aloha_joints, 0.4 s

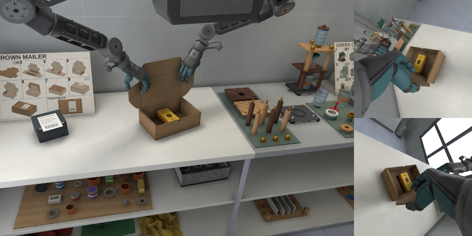R joints 46 51 -99 121 68 -42 -71, 236 -73 186, 23 12 -97, -66 75 -6, 43, tips 14 18 125, 21 75 126, 4 75 126, -12 76 122. L joints 13 77 -77 132 55 -28 -62, 184 192 186, 25 -2 -97, 32 94 6, 39, tips 15 -19 124, 20 -71 125, 4 -73 125, -13 -75 122. Torso joints 610. Base. Camera -872 456 762, 77 -33 -55, -37 -93 5
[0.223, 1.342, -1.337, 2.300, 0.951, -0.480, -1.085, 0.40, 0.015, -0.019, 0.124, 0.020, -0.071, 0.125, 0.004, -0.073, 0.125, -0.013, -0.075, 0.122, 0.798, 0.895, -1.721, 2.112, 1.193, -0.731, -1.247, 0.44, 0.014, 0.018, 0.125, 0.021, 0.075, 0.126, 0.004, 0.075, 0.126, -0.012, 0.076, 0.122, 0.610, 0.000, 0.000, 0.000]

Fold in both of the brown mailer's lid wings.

[0.034, 1.345, -1.229, 2.331, 0.544, -0.388, -0.581, 0.36, 0.015, -0.021, 0.124, 0.020, -0.071, 0.125, 0.004, -0.071, 0.125, -0.013, -0.075, 0.122, 0.688, 0.938, -1.670, 2.168, 0.967, -0.646, -0.943, 0.43, 0.015, 0.018, 0.124, 0.021, 0.075, 0.126, 0.004, 0.075, 0.126, -0.013, 0.076, 0.122, 0.610, 0.000, 0.000, 0.000]
